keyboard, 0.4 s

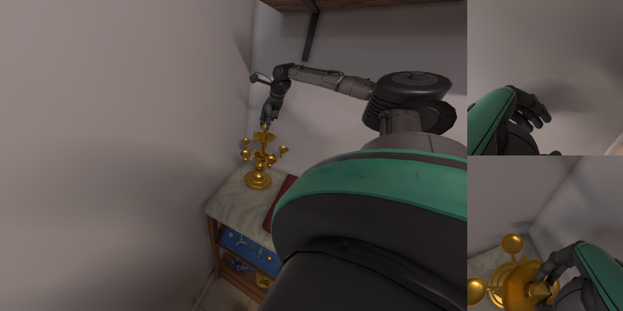R 143 285 631, -8 94 -34, -2 34 94, 22, tips 9 28 123, 25 64 125, 7 66 125, -10 41 57, -22 41 52. L -346 617 -73, -1 100 -5, 68 -4 -73, 39, tips 15 -20 124, 21 -74 125, 4 -74 126, -12 -75 122, -28 -76 109. Base. Head -46 34. Camera 603, 1 57 82, 100 -1 0

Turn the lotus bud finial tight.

R> e3 x15 thumb 3 0 -1 index 0 -1 -1 middle 0 -1 -1 ring 0 1 -1 little 0 1 -1
